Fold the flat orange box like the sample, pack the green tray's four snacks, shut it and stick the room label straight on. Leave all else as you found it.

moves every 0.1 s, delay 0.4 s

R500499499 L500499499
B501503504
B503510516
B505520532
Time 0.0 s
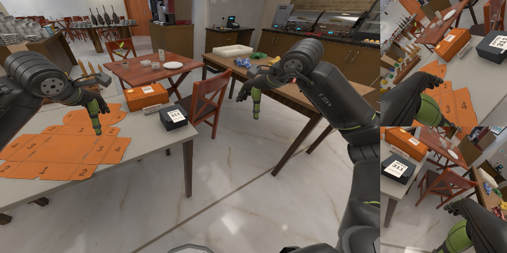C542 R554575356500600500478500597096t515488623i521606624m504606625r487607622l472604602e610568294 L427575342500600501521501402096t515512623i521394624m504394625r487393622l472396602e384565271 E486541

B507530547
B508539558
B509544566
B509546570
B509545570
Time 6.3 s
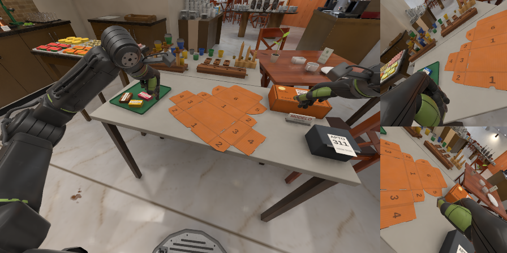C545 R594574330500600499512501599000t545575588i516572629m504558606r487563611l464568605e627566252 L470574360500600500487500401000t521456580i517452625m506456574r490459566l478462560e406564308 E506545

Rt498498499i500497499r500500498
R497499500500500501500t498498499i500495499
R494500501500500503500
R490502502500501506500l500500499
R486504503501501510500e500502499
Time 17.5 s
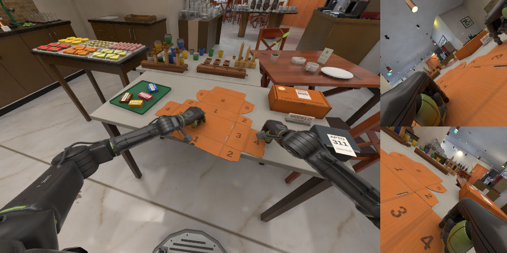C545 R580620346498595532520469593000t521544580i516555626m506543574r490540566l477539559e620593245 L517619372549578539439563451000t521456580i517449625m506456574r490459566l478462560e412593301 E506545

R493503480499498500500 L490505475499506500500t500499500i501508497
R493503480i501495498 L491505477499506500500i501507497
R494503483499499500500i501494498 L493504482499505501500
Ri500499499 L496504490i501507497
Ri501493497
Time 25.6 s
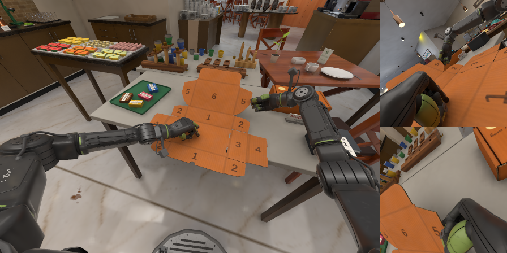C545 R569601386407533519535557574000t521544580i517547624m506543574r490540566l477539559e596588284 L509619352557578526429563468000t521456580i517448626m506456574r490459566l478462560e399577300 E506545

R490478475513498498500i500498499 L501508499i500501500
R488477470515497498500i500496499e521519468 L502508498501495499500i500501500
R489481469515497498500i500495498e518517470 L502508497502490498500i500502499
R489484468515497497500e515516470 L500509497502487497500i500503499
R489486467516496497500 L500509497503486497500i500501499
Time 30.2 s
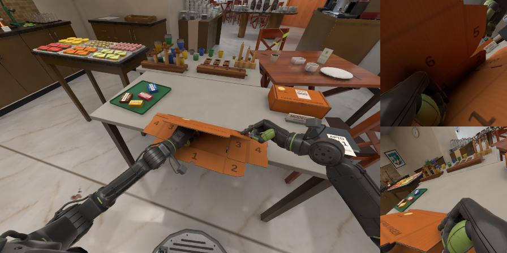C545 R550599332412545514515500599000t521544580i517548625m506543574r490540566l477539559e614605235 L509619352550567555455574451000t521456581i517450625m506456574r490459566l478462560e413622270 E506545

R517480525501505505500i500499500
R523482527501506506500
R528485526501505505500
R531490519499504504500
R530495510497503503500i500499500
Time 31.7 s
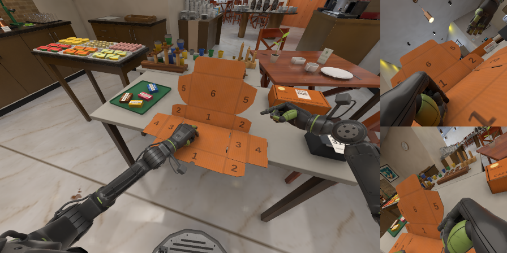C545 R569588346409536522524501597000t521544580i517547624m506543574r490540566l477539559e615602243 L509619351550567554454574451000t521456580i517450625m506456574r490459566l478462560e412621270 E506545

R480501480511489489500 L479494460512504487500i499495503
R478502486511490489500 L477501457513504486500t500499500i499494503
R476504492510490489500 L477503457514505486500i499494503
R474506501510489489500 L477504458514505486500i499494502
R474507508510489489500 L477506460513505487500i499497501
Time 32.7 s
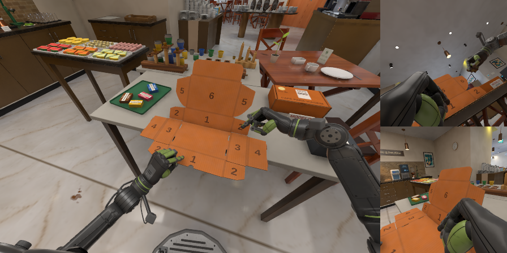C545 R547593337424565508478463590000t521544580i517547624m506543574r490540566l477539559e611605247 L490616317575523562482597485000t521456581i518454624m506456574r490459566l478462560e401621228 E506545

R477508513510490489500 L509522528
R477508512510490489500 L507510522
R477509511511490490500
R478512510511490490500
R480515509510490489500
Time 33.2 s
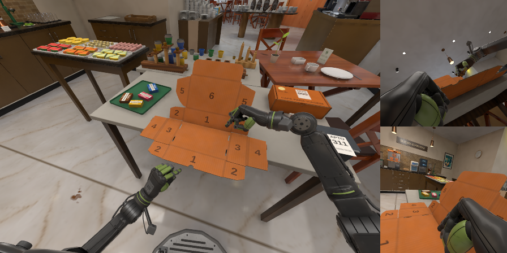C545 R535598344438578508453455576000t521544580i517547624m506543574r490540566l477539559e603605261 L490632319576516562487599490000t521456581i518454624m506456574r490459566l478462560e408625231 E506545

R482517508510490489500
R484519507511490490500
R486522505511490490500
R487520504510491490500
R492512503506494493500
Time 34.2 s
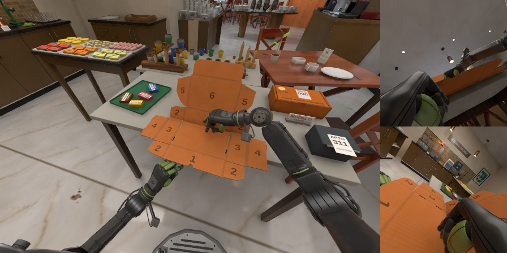C545 R520614352463591519418458540000t521544580i517547624m506543574r490540566l477539559e591605274 L491633321576517562487599489000t521456581i518454624m506456574r490459566l478462560e409626232 E506545

L501500499
L502500499
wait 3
R497509497 L509491501
R494518494 L517483502
R495521495 L514486501
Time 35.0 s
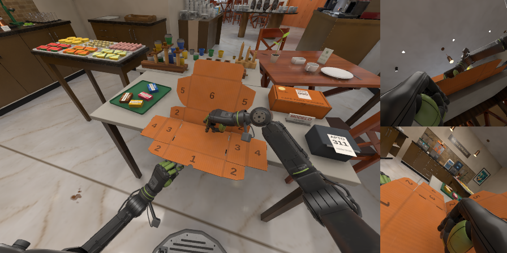C545 R520614352462591518418458540000t521544580i517547624m506543574r490540566l477539559e592605274 L492634321576517562487599489000t521456581i518454624m506456574r490459566l478462560e410626232 E506545

R498516498 L505494499
R499512499 L500491497
R499510500i500502501 L498484495
R499510500499499499500 L498477496
L499472500499500501500
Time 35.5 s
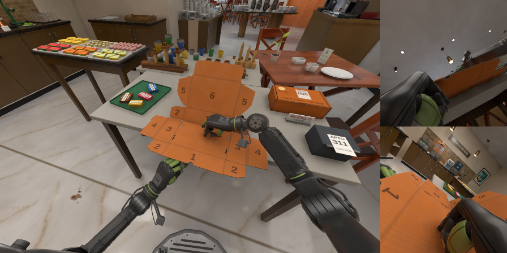C545 R518620351462590519419457540000t521544580i517547624m506543574r490540566l477539559e590608272 L496629321576517562487599489000t521456581i518454624m506457574r490459566l478462560e411627233 E506545

L501471506497502504500m500498502
L503474510495503507500m500500501r500500501
L503480511493504508500
Ri500498499 L503486511493504508500i499497501
L503488510494504508500m500500499
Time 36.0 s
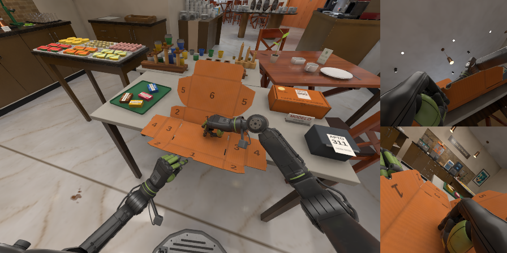C545 R518620351461590520419457539000t521544580i517550625m506543574r490540566l477539559e590608272 L496618321577520561485598488000t521456581i518455623m506456574r490460566l478462560e406625233 E506545

L503490511494504508500
Ri500497499 L504491512493504510500i499493502
L505492513492503511500i498492503
L505492514492503512500i498491503
Ri500497499 L505493515492504512500i498491503
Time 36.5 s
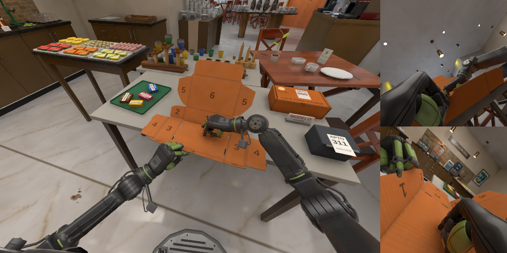C545 R518620351461590520419456539000t521544580i517550625m506543574r490540566l477539559e590608272 L498611325576538552469593479000t521457581i518458623m506456574r490460566l478462560e396618247 E506545

Ri500499500 L505495515492504512500i499492503
Ri500498499 L505498515492503512500i498490503
Ri501496499 L505499516493503512500i498490503
L505500516493503512500i498491503
L505501516493503512500
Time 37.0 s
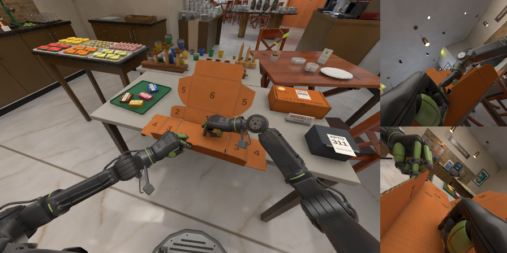C545 R518620351461590520419457539000t521544580i517550625m506543574r490540566l477539559e591608272 L500607331569560540448580469000t521456581i518457623m506456574r490460566l478462560e387601270 E506545

Ri501495498 L505502515494503511500i499492503
L505503514494503511500
L505504513494503511500i498491503
Ri501495498 L505505514495503510500i498490503
Ri501494498 L504505513496502509500
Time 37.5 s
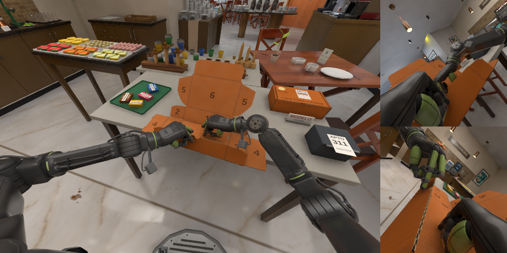C545 R518620351461590520419456539000t521544580i517550625m506543574r490540566l477539559e590608272 L503608336556578528431563464000t521456581i517454624m506456574r490460566l478462560e387579289 E506545

Ri501492497 L499495501498501506500e506473509
L495483488
Ri501494498 L493473482
Ri501493498 L493471483
L490479488500502499500
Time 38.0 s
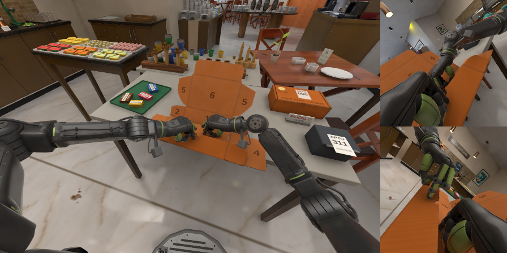C545 R518620351461590520419456539000t521544580i517549625m506543574r490540566l477539559e590608271 L503609340543588519420547463000t521456581i517448626m506456574r490460566l478462560e392561299 E506545

L487490492500503497500i501504499
Ri501496498 L485495494501504496500i501507498
L485496493501504496500
Ri501495498 L487495493500504496500
L486496494500503496500
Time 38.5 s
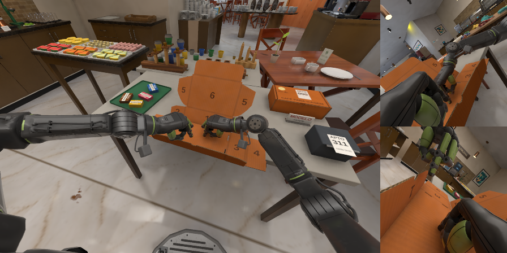C545 R518621351461590520419456539000t521544580i517548624m506543574r490540566l477539559e590608271 L498598333545587519420549465000t521456581i516445626m506456574r490460566l478462560e386553293 E506545

L479496497501503496500e501462489
L474497496501505495500e493480483
L472497495501506495500e485502478
L466502498501507494500e481518476
L457506504501508492500e482522477
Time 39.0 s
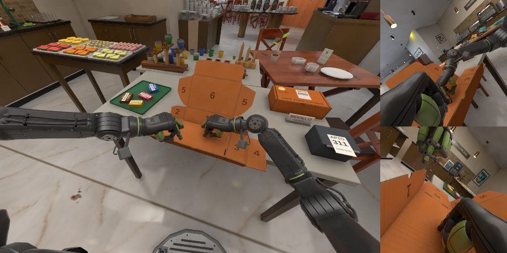C545 R518621351461590520419456539000t521544580i517547624m506543574r490540566l477539559e590608271 L489596330553583517422555471000t521456581i517453624m506456574r490460566l478462560e383537287 E506545

L452511507501510491500e486526483
L451511509502510491500e490525488
L463509506501507493500e496518496
L484503502500504497500e499508499
hold
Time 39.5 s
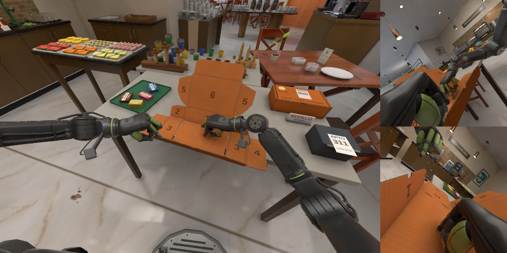C545 R518620351461590520419457539000t521544580i517546624m506543574r490540566l477539559e591608272 L469597331566575511427567483000t521456581i517453624m506456574r490460566l478462560e375544275 E506545

hold
hold
Ri500497499
L501499501
L502499501
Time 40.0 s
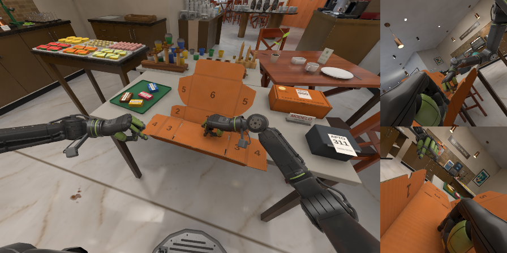C545 R518620351461590519419457539000t521544580i518546624m506543574r490540566l477539559e591608272 L459598332571570506430571488000t521456581i517453624m506456574r490460566l478462560e373549274 E506545

Ri500499500 L502500501
hold
hold
L501499500
L501503501
L501516503e503507508
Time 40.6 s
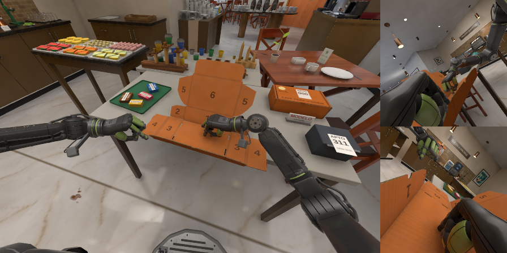C545 R518620351461590519419457539000t521544580i517548624m506543574r490540566l477539559e591608272 L460599333571570506430571488000t521456581i517453624m506456574r490460566l478462560e374549274 E506545

L502528506500501500500e505515513
L507531512e509519520
Re499502500 L511525520500501501500e514518525
L514506535498502502500
L517490544497503503500
L523486539496504504500
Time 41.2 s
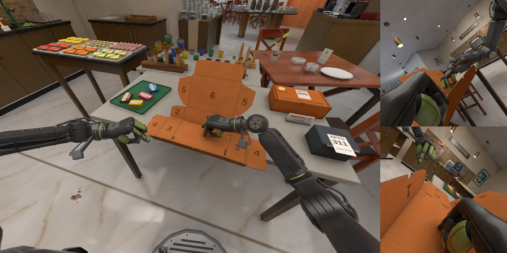C545 R518620351461590519419457539000t521544580i517548625m506543574r490540566l477539559e591608272 L460607335571570505430571489000t521456581i517453624m506456574r490460566l478462560e376554280 E506545

L529490527495504504500
L531495513495503504500
L532499502495503504500
L532502492495503504500
L531505486495503504500i499497501
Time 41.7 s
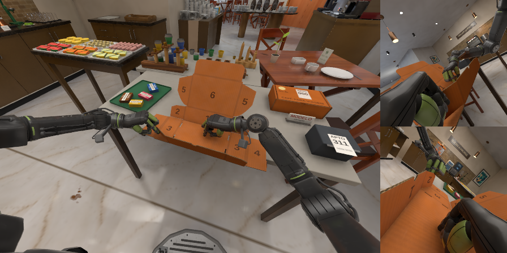C545 R518620351461590519419457539000t521544580i517548625m506543574r490540566l477539559e591608272 L470608352568574498427567490000t521456581i518454624m506456574r490460566l478462560e391554297 E506545

L525506481495503504500i499496501
L519506479496503503500i499496501
L513506480498502502500
L508502487499501501500i499496501
L504487503i499495502
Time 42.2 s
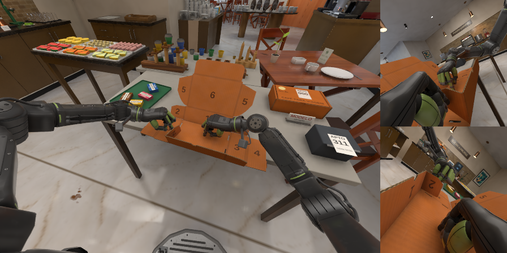C545 R518620351461590519419456539000t521544580i517548625m506543574r490540566l477539559e591608272 L486609349561578486421560488000t521456581i517453624m506456574r490460566l478462560e398552304 E506545

L502471517
L499457519
L493454516499499501500i500499500
L483468521496494504500i500503499e497485496
L475486530493489507500e497494497
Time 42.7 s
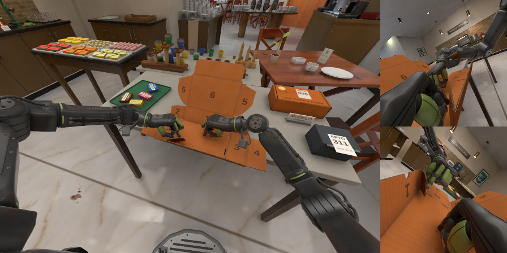C545 R518620351461590519419456539000t521544580i517548625m506543574r490540566l477539559e591608272 L491607345559579483419558488000t521456581i517451625m506456574r490460566l478462560e400549304 E506545

L471496535491486508500i501503499e501497501
L471496535491486508500i500501500e503497502
L472496535492487508500e505497502
L474497535492487508500e509499506
L480502537491486509500e516500510
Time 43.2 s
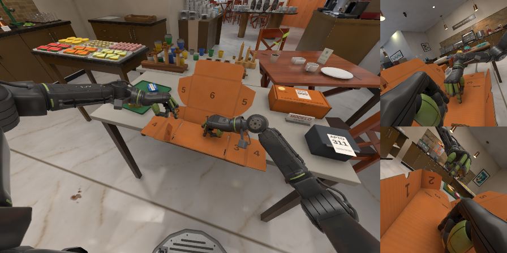C545 R518620351461590519419456539000t521544580i517548625m506543574r490540566l477539559e591608272 L483592358555582483417551475000t521456581i517451625m506456574r490460566l478462560e399542303 E506545

L488508539491486509500e524506516
Ri500497499 L499515539492486509500e532511521
L507519536493487508500
L508518528495488507500
L507515520498489505500e516510508
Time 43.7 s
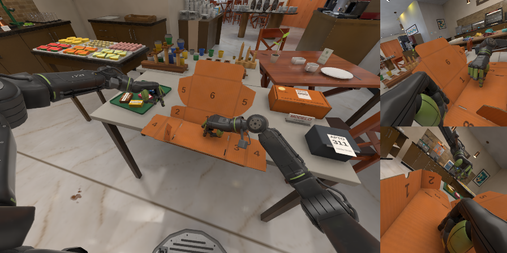C545 R518620351461590519419457539000t521544580i517548625m506543574r490540566l477539559e591608271 L470592378546587482421532448000t521456581i517452625m506456574r490460566l478462560e407543308 E506545

L505514516500490504500
L505517515500489505500
L508527514498488506500
L514533509497488505500
L525525499496495503500
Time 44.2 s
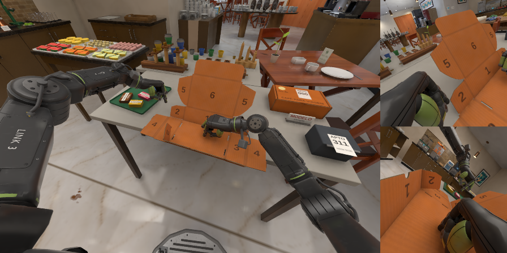C545 R518620351461590519419456539000t521544580i517548625m506543574r490540566l477539559e590608271 L472600393540590484432517429000t521456581i517452625m506456574r490460566l478462560e419549314 E506545

L530510488495502501500
L518494477498504502500
L500483469502503503500
L494480464506502503500
L501483463509500503500
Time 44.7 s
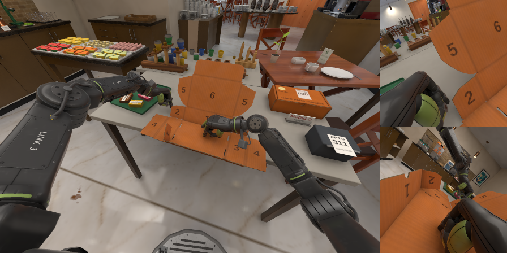C545 R518620351461590519419456539000t521544580i517548625m506543574r490540566l477539559e590608271 L481613397535592484443508419000t521456581i517452625m506456574r490460566l478462560e428552317 E506545

Ri500496499 L512488464512499502500i500501500
L521495468512499502500i500502499
L524501475511499502500
L525504483509500502500
L524505488508500501500e516492503
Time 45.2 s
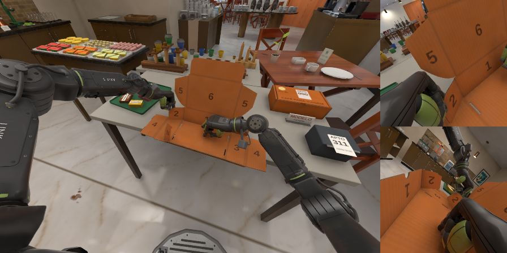C545 R518620351461590519419457539000t521544580i517548625m506543574r490540566l477539559e591608271 L482606380530595493440513421000t521456581i517451625m506456574r490460566l478462560e413532308 E506545

L524506493509498501500i500499501e514501506
L525508498509497502500e515508509
Ri501495498 L524509502507498501500i500498501e517510510
L519508505e515510509
L507496500e505498501
